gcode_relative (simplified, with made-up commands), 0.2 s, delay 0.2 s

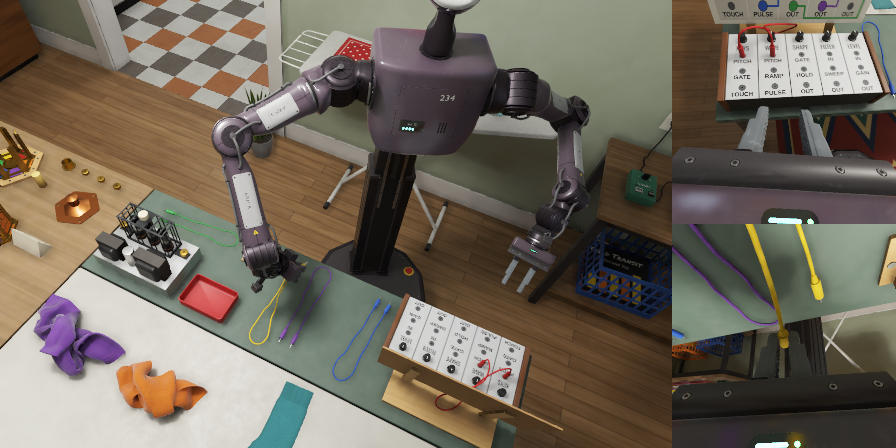R 300 -305 79, -43 45 -78, -68 -73 -6, 10. L 401 286 197, 61 -40 -69, -55 -84 0, 34. Base. Camera 1021 -272 1277, -59 5 -80, 0 100 7

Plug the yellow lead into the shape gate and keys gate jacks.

T1 G91 G1 X21.1 Y4.1 Z49.3 A6.1 B-9.6 C5.3 S0.4
T2 G91 G1 X3.7 Y-44.0 Z1.9 A-0.4 B-0.4 C-1.8 S34.5
